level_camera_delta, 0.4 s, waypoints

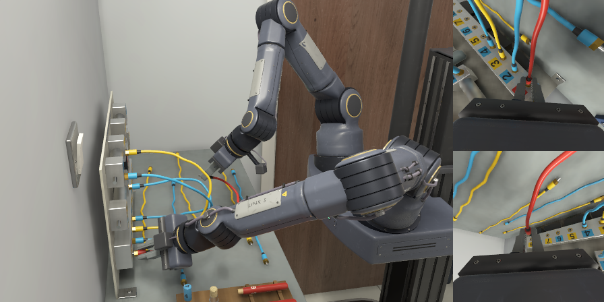R -54 595 1132, -60 75 27, -40 1 -92, 11. L -185 646 855, -78 53 35, 14 68 -71, 11. Base. Camera 727, 0 42 91, 100 0 0

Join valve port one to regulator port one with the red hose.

R499501500500500500489 L486498494499497502489 B500500500
